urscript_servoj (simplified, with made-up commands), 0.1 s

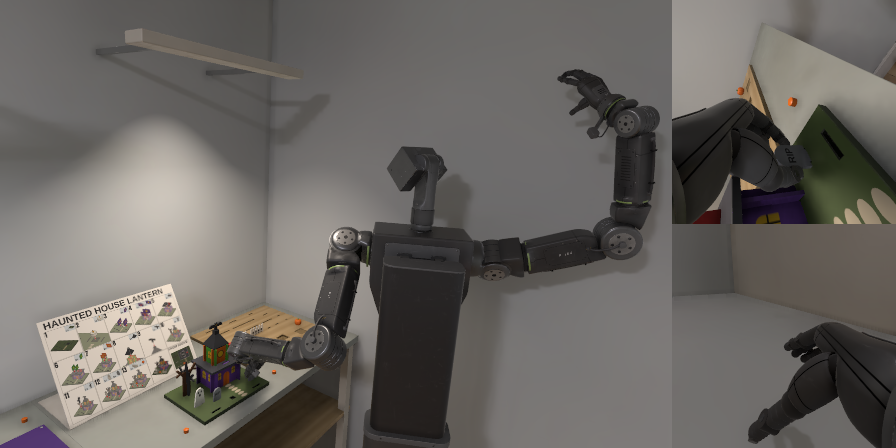R joints 38 109 58 85 128 -60 -17, 126 -362 960, 96 28 -6, -8 45 89, 81, tips 13 -10 103, 18 89 104, 3 90 105, -11 90 102, -24 88 86. L joints -50 -1 61 102 89 -61 -116, 76 494 38, 23 36 -90, -88 47 -3, 13, tips 12 -21 105, 12 -58 105, 5 -37 56, -8 -34 50, -18 -34 45. Torso joints 854. Base. Camera -1123 108 818, 97 11 -21, 12 -99 6
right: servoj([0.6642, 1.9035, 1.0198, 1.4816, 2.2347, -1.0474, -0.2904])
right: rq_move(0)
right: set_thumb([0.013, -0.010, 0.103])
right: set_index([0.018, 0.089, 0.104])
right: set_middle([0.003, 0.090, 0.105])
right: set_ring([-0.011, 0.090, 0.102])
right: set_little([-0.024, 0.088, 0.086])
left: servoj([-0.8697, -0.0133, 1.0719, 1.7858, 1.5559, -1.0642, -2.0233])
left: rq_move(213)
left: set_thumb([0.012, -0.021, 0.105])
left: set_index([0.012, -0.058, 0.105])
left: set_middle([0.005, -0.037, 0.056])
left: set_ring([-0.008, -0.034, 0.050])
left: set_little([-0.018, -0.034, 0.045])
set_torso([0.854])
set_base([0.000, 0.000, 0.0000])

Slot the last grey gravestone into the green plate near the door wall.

left: servoj([-0.8710, -0.0135, 1.0724, 1.7874, 1.5563, -1.0652, -2.0217])
left: rq_move(215)
left: set_thumb([0.012, -0.020, 0.105])
set_base([0.000, 0.000, 0.0001])
